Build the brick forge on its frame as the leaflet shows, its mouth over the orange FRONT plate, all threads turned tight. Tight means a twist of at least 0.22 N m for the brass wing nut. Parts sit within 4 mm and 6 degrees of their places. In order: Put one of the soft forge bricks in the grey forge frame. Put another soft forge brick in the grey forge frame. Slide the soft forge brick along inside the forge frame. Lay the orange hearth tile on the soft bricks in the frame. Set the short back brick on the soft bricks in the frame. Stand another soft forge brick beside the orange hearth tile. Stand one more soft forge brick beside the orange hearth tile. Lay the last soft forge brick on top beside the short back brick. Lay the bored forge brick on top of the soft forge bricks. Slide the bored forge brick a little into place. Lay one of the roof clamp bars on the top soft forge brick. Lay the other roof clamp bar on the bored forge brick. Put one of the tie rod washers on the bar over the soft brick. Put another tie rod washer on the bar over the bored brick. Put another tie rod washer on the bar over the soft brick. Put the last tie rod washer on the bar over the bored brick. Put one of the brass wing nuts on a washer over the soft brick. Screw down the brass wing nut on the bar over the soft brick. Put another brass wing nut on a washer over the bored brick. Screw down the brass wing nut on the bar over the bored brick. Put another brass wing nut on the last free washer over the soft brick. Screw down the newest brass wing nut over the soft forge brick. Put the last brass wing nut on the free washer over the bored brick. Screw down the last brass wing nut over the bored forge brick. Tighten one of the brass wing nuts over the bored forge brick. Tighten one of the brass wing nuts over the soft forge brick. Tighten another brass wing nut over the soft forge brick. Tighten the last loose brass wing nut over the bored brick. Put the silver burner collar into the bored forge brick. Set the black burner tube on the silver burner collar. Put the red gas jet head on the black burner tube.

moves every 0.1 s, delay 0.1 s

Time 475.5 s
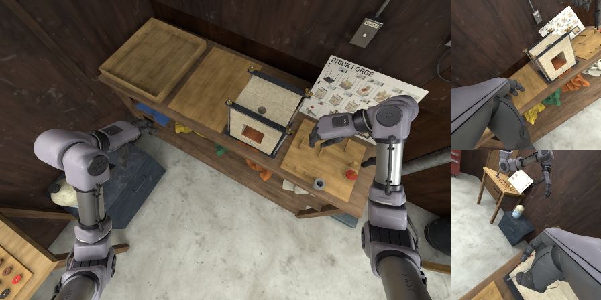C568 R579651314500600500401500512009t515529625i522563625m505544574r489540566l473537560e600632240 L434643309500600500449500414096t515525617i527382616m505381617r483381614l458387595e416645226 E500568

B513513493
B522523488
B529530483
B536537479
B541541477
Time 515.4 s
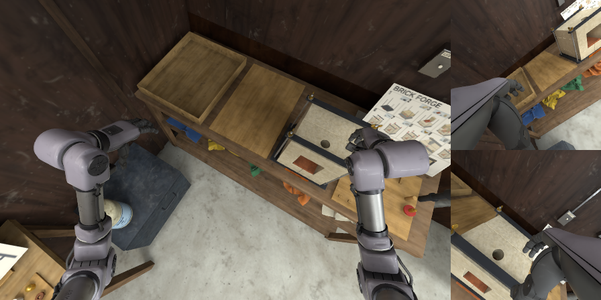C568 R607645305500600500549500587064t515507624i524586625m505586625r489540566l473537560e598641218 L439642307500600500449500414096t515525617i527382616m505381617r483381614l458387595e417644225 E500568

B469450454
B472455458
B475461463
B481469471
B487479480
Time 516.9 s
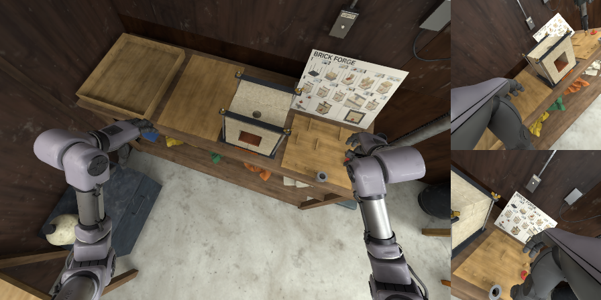C569 R603654309501600499538500592064t515507624i524586625m505586625r489540566l473537560e600639214 L431642310500600500450500413096t515525617i527382616m505381617r483381614l458387595e414644227 E500568

R516554495501484501500
R515555495500485500500
R512554496500487500500
R509555496501490500500
R506556497501495500500
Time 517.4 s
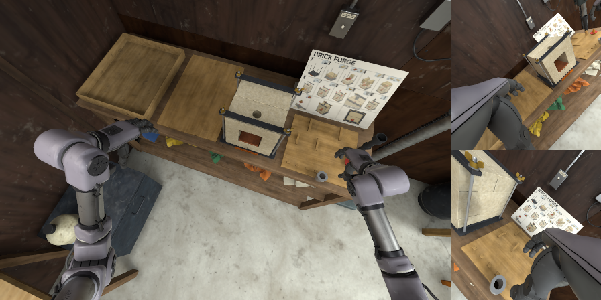C569 R610683307500600499512501599064t515507624i524586625m505586625r489540566l473537560e606635202 L431642310500600500450500413096t515525617i527382616m505381617r483381614l458387595e414644227 E500568

R502555499501498500500
R500547500
R500538499
R500523500
R500511500500500500500
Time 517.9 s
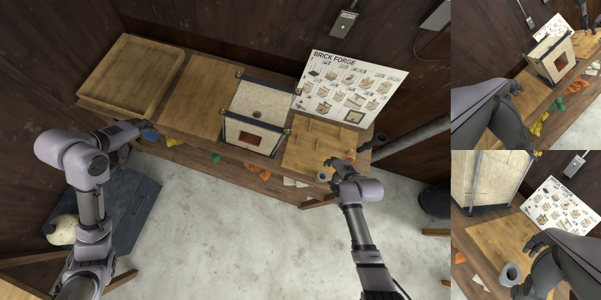C569 R611708307500600500508500600064t515507624i524586625m505586625r489540566l473537560e595642204 L431642310500600500450500413096t515525617i527382616m505381617r483381614l458387595e414644227 E500568

hold
R500501500
hold
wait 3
R499499500
hold
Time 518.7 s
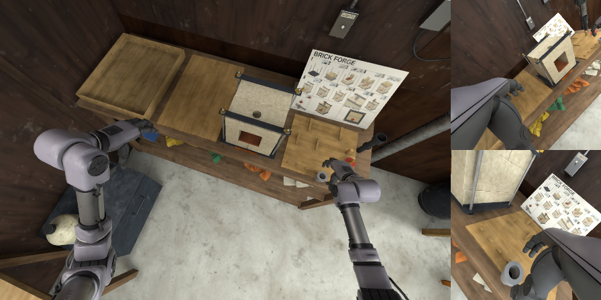C569 R611710307500600500508500600064t515507624i524586625m505586625r489540566l473537560e593643205 L431642310500600500450500413096t515525617i527382616m505381617r483381614l458387595e414644227 E500568

hold
hold
R499511501
R499521501
R498523501
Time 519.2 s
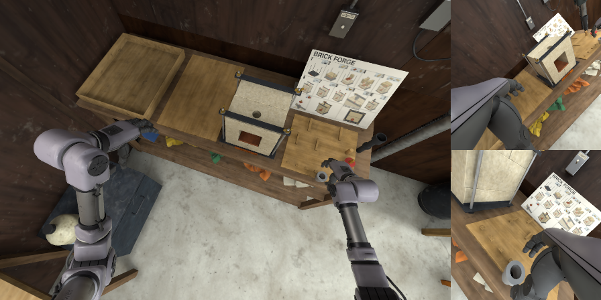C569 R611713307500600500508500600064t515507624i524586625m505586625r489540566l473537560e592643206 L431642310500600500450500413096t515525617i527382616m505381617r483381614l458387595e414644227 E500568

R500520500
R500511500
hold
hold
Rt500502500i500498500m500498500
Rt500505500i500495500m500495500
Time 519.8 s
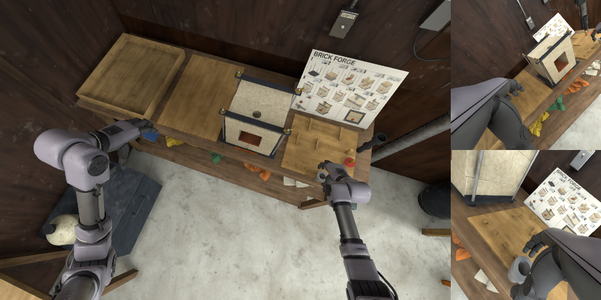C569 R611719307500600500508500600064t515507624i524586625m505586625r489540566l473537560e589645209 L431642310500600500450500413096t515525617i527382616m505381617r483381614l458387595e414644227 E500568

hold
Rt500505500i500495500m500495500
Rt500504500i500495500m500495500
Rt500504500i500495500m500495500
Rt500504500i500495500m500495500
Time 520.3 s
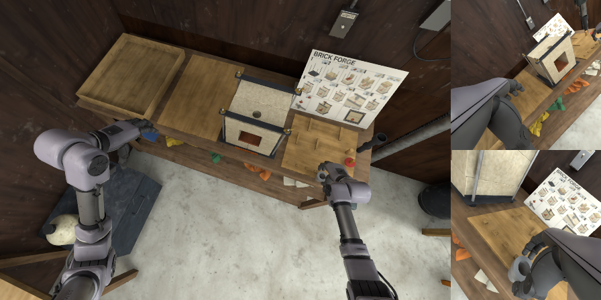C569 R611719307500600500508500600050t515514624i523579625m505579625r489540566l473537560e589645209 L431642310500600500450500413096t515525617i527382616m505381617r483381614l458387595e414644227 E500568

Rt500504500i500495500m500495500
Rt500504500i500495500m500495500
Rt500499500i500495500m500495500
Rt500505500i500498500m500498500r500500499
Rt501514498i500495499m500495498r500500497l500500498
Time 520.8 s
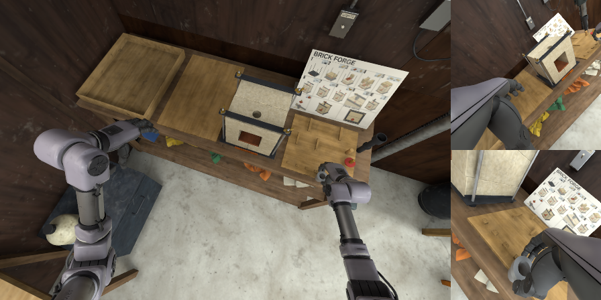C569 R611719307500600500508500600043t515515625i523573625m505573626r489540566l473537560e589645209 L431642310500600500450500413096t515525617i527382616m505381617r483381614l458387595e414644227 E500568

Rt501524495i499492498m500492497
Rt502524495i499490498m500491497r500500497l500500497
Rt502525495i499488498m500488497r500500497
Rt502524495r500500497l500500498
Rr500500497l500500498
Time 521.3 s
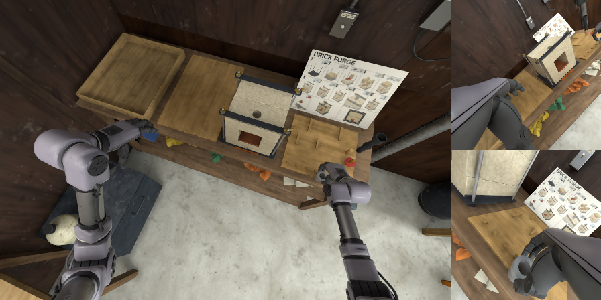C569 R611719307500600500508500600040t515518624i523573625m505573625r489540562l473537557e589645209 L431642310500600500450500413096t515525617i527382616m505381617r483381614l458387595e414644227 E500568

Rm500488496r500500497l500500498
hold
R500497500i499488497r500501497l500501498
R500484501
R499468503500499500500
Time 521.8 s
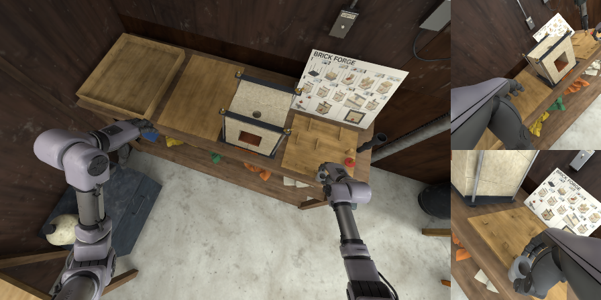C569 R610718307500600500508500600040t515518624i523573625m505573625r488541558l473538554e589645209 L431642310500600500450500413096t515525617i527382616m505381617r483381614l458387595e414644227 E500568

R496455507500497500500r500501499l500501498
R492450510500496500500
R487448515500494500500
R484451520500492500500r500501499l500501499
R480455526500489501500
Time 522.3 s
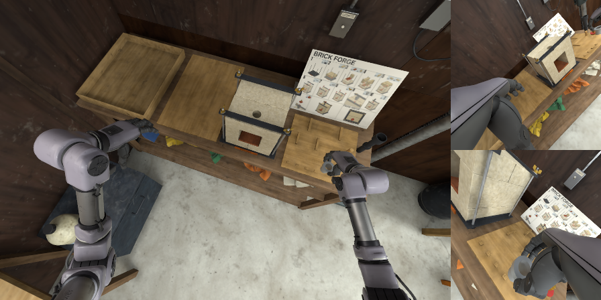C569 R606693312501600500501500600040t515518624i523573625m505573625r488542556l472539552e596642207 L431642310500600500450500413096t515525617i527382616m505381617r483381614l458387595e414644227 E500568

R476459530500487501500
R472464534500486500500
R470468536499485500500
R469470537499484500500
R470472536500484500500
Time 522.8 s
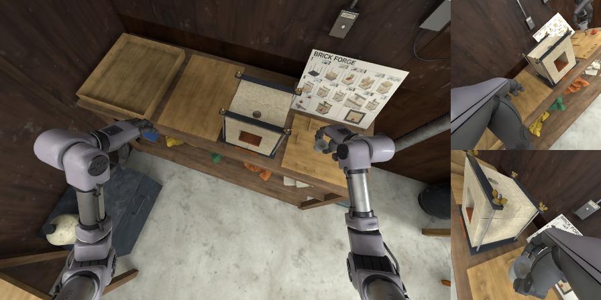C569 R593675328500600500478500598040t515518624i523573625m505573625r488543555l472540551e591642226 L431642310499600500450500413096t515525617i527382616m505381617r483381614l458387595e415644227 E500568

R467472535500484501500
R466471532500484500500
R464469530501482500500
R462469527500482500500
R462470523500482500500
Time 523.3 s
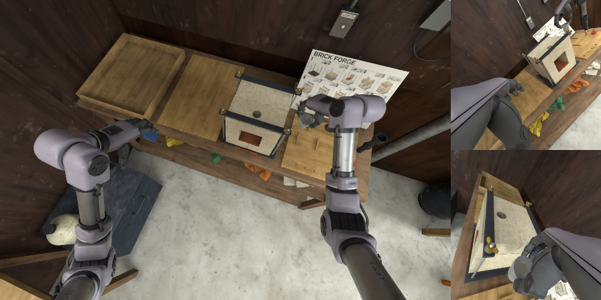C569 R573658347500600500445500584040t515518624i523573625m505573625r488543555l472540551e576637252 L431642310499600500450500413096t515525617i527382616m505381617r483381614l458387595e415644227 E500568

R459468520500481500500
R459468516500482500500
R459468513500482500500
R458468512500481500500
R459470511500481501500
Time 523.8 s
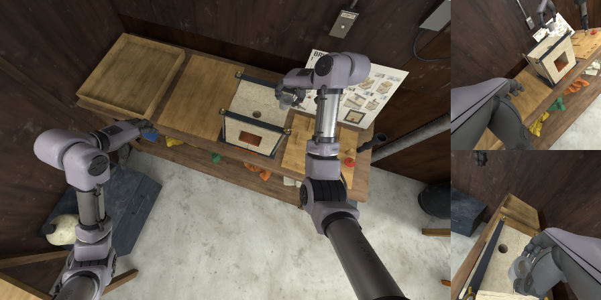C569 R550640357501600500419500559040t515518624i523573625m505573625r488543555l472540551e560625271 L431642310499600500450500413096t515525617i527382616m505381617r483381614l458387595e415644227 E500568

R459480510500482501500
R461495509500483500500
R474521506500489500500
R488541503500495500500
R498545499
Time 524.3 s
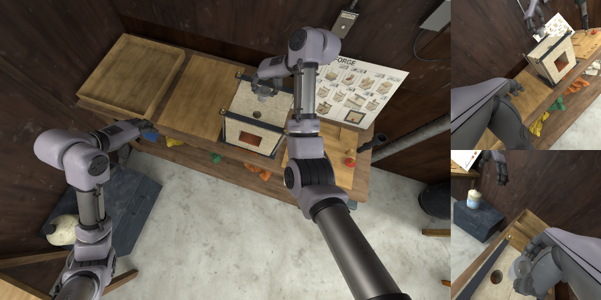C569 R532640361500600500406500534040t515518624i523573625m505573625r488543555l472540551e548613280 L431642310499600500450500413096t515525617i527382616m505381617r483381614l458387595e415644227 E500568

R500536500
R501522500
R501510500
R501504500t503524494
hold
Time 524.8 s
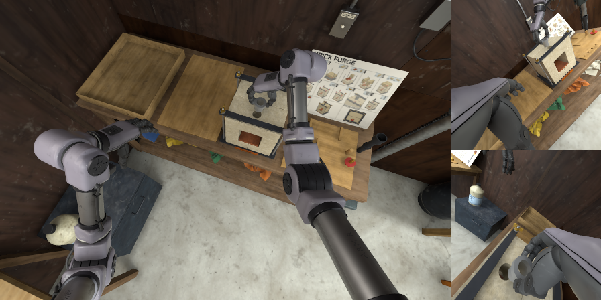C569 R531654361500600500406500534040t515518624i523573625m505573625r488543555l472540551e548617277 L431642310500600500450500413096t515525617i527382616m505381617r483381614l458387595e414644227 E500568

hold
hold
R497503493
R495506487
R496507489
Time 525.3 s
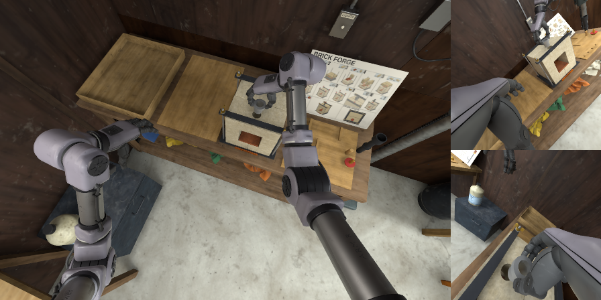C569 R531655359500600500406500534040t516518624i523573625m505573625r488543555l472540551e548618276 L431642310500600500450500413096t515525617i527382616m505381617r483381614l458387595e414644227 E500568

R499504497
R500501500
hold
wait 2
R500500500
R500502500
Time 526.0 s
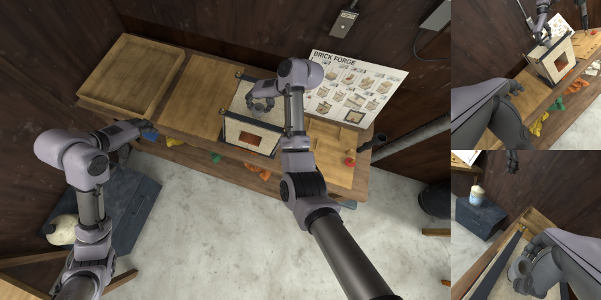C569 R530657357500600500406500534040t516518624i523573625m505573625r488543555l472540551e547621273 L431642310500600500450500413096t515525617i527382616m505381617r483381614l458387595e414644227 E500568

R500503500
R500502501
R500502501
R500502500
R500502500
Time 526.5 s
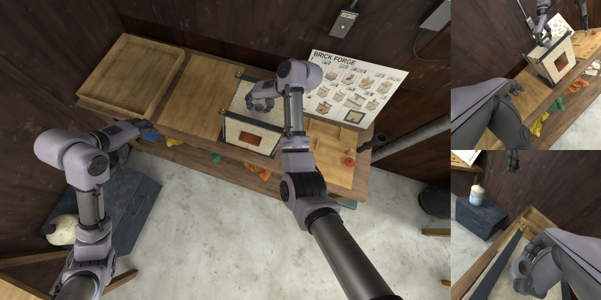C569 R530658357500600500406500534040t516518624i523573625m505573625r488543555l472540551e547621273 L431642310500600500450500413096t515525617i527382616m505381617r483381614l458387595e414644227 E500568

hold
hold
hold
R500507500
R500513500
R500513499
